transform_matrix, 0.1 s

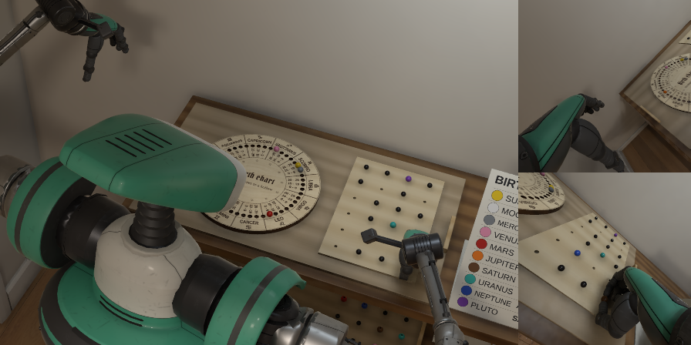R 511 -308 13, 0 1 -100, 97 25 0, 3, tips 18 33 107, 18 59 108, 6 43 74, -10 40 66, -21 39 59. L 431 397 286, 0 1 -100, -100 0 0, 96, tips 15 12 123, 21 -106 124, 4 -106 125, -13 -107 122, -28 -104 102. Base. Camera -614 -561 1414, 61 33 -72, 53 -85 5
right matrix: -0.252 0.968 0.001 0.511 0.968 0.252 0.008 -0.308 0.008 0.003 -1.000 0.013; gripper: 0.003; thumb: 0.018 0.033 0.107; index: 0.018 0.059 0.108; middle: 0.006 0.043 0.074; ring: -0.010 0.040 0.066; little: -0.021 0.039 0.059
left matrix: -0.002 -1.000 0.000 0.431 -1.000 0.002 0.006 0.397 -0.006 0.000 -1.000 0.286; gripper: 0.096; thumb: 0.015 0.012 0.123; index: 0.021 -0.106 0.124; middle: 0.004 -0.106 0.125; ring: -0.013 -0.107 0.122; little: -0.028 -0.104 0.102
base: 0.000 0.000 0.000

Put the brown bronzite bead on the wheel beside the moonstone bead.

right matrix: -0.252 0.968 0.001 0.510 0.968 0.252 0.008 -0.308 0.008 0.003 -1.000 0.013; gripper: 0.000; thumb: 0.018 0.035 0.105; index: 0.019 0.056 0.106; middle: 0.006 0.043 0.071; ring: -0.010 0.040 0.063; little: -0.020 0.039 0.056
